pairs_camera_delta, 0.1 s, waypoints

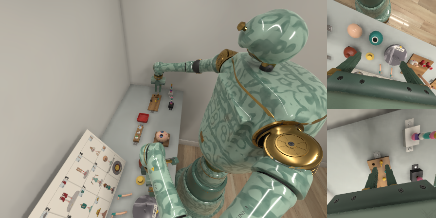R -45 -154 1236, -5 72 69, 99 13 -7, 22. L -44 303 646, -4 72 69, -1 69 -72, 110. Base. Camera 1675, 5 -72 -70

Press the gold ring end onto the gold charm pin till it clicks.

R: position x=+0 y=+6 z=+6 rotation rx=+0.2 ry=+0.0 rz=+0.2 | L: position x=+0 y=+0 z=+0 rotation rx=+0.2 ry=-0.3 rz=+0.3 | base forward=+0 left=+0 turn_left=+0.0
